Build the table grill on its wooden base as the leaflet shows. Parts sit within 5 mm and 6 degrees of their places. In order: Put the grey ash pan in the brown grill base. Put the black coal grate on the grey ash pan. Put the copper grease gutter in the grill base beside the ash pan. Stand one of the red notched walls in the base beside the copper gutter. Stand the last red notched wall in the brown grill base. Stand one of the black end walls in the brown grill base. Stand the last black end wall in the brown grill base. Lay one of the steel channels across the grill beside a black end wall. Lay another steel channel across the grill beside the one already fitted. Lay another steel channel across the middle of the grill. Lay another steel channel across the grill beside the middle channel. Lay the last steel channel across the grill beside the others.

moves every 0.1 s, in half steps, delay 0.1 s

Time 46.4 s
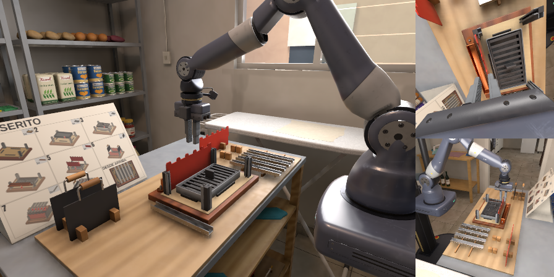C518 R487565450499600499581500442018e551466412

R527504597
R529510598
R530514600
R530514600
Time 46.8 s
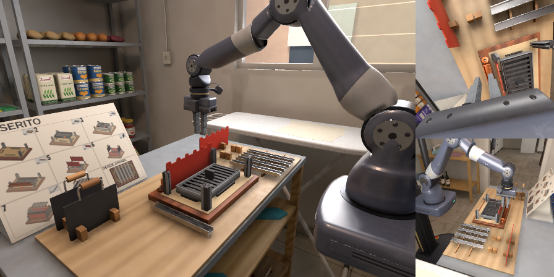C518 R493566471499600499581500442018e552472424

R530514602
R530514602
R530514604
R529514598502498502500
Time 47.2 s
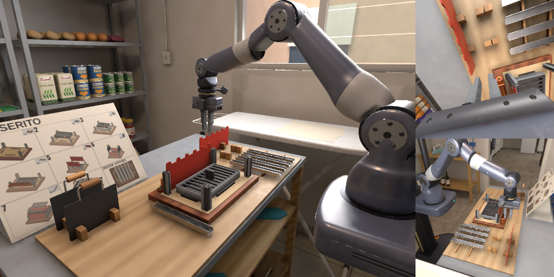C518 R499570494499600499581500442018e552482437

R529514594
R527510585502500500500
R519508562
R512504536
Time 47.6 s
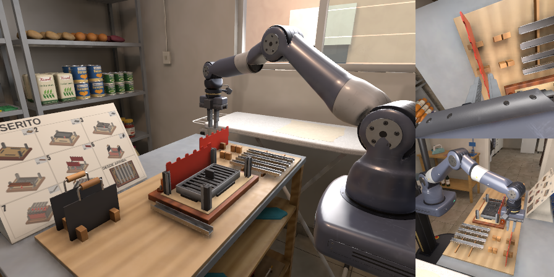C518 R504572514499600499582501442018e553495448

R507500515
hold
hold
hold
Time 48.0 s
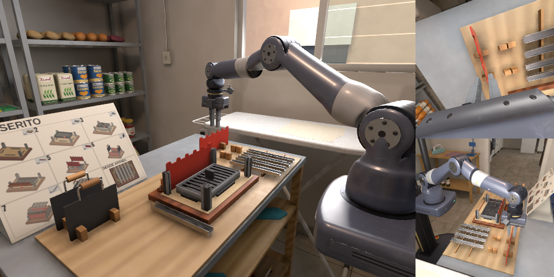C518 R505573517499600500582501442018e553497449

hold
hold
R500498498
R497498496
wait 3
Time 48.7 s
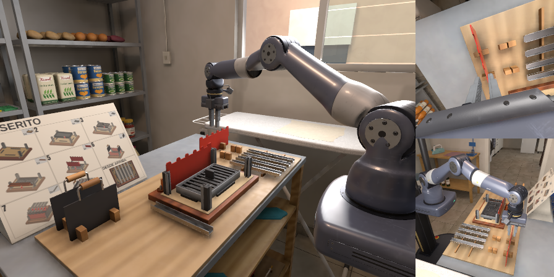C518 R505573517499600500582501442018e553497449

R504510499500500500510
R506526497
R506556497502500500500
R502574498
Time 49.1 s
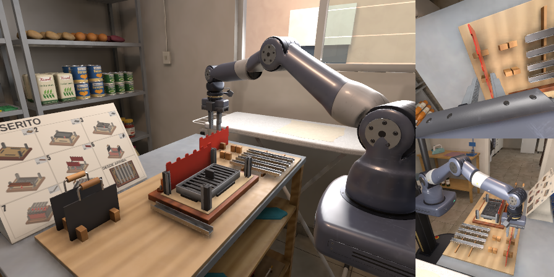C518 R505580517499600500582501442028e553499449

R500556498
R502524500
hold
hold
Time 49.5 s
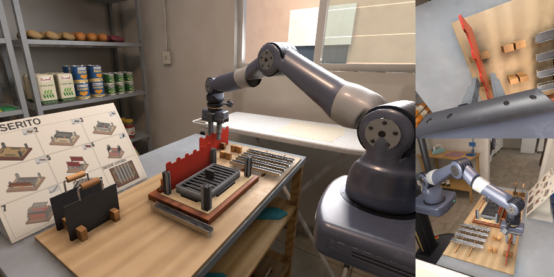C518 R505588517499600501582501442028e552502451

R500498498
hold
R502498498500500500472
hold
hold
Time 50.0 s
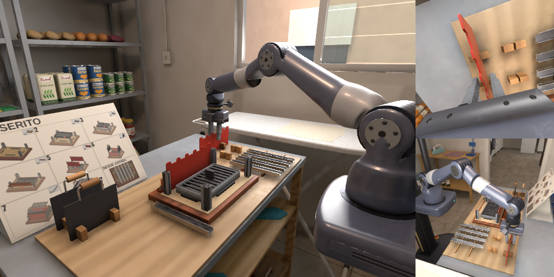C518 R505588517499600501582501442018e552501450

R500498500
hold
hold
hold
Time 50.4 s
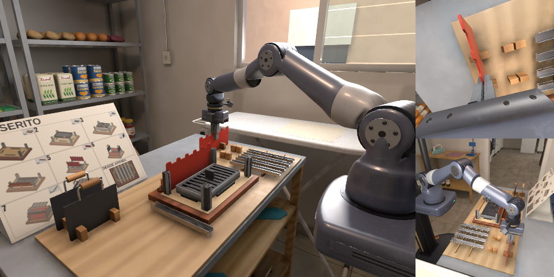C518 R505588517499600501582501442003e552502451

hold
R502476498
R502454498
R502432498500500502500
R503422495
R504414489
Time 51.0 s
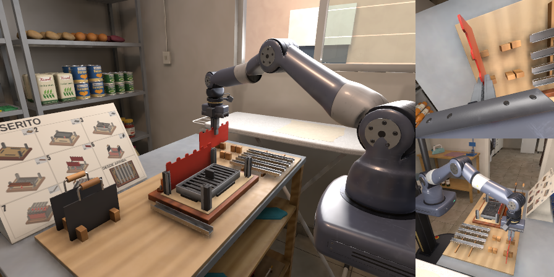C518 R505578517499600501582501442003e553496448

R504418479
R503426461
R506432442
R507446426502500498500
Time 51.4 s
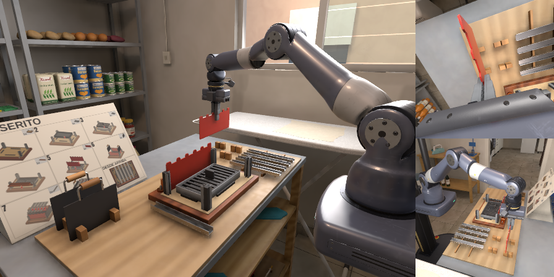C518 R506561510498600501582502442003e556483441

R509460413
R510476405
R511486403500500498500
R511492401
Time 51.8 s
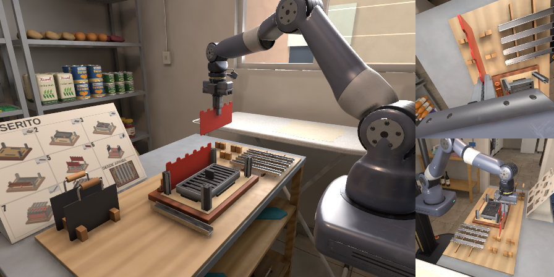C518 R508554491500600502582501442003e561468427

R510496397
R512498394502500500500
R513498398
R512498394500500498500
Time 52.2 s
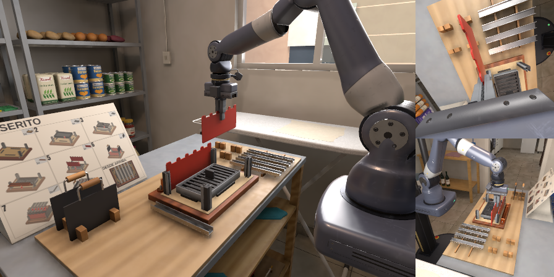C518 R510555469501600503581501442003e566458412

R510498397500500498500
R510498397
R511498399500500498500
R511500399502500498500
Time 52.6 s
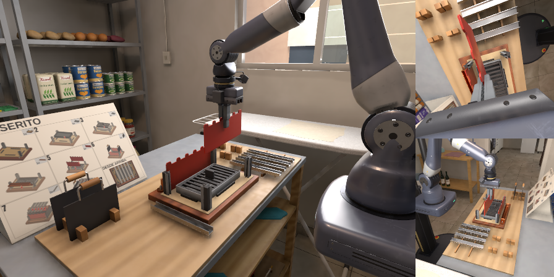C518 R512555446502600503581501442003e572452400

R509502403
R510504407
R510506417
R506508444500500498500
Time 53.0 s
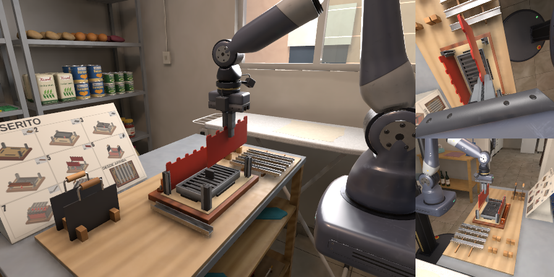C518 R514556425503600505581501442003e576449392

R505508469
R502506487
hold
hold
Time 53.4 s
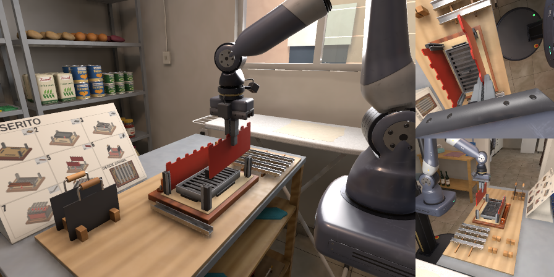C518 R515559418503600505581500442003e576449390

hold
R502496500
hold
R502496502
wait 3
R500506500
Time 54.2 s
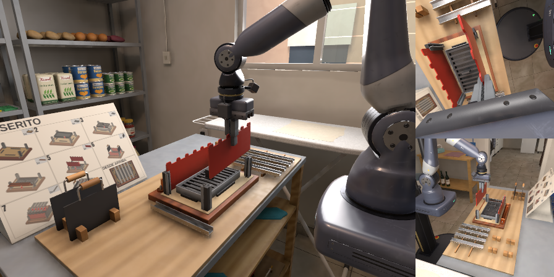C518 R515558418503600505581500442003e576449391

R498516500498500500500
R498520500
R500516500
R500512498
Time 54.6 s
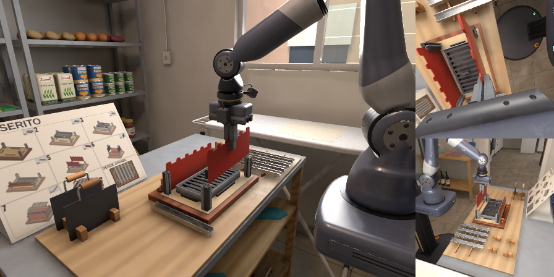C518 R514563418503600504581499442003e573450392

R497508496
R500506498498500502500
R502510502497500505500
R505524503495500505500
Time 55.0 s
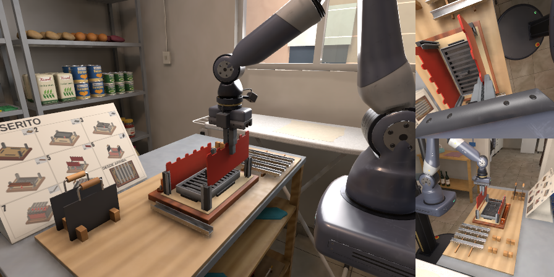C518 R514566418502600503581500442003e572451393

R505536503494500503500
R504546501
R502550502
R502542500
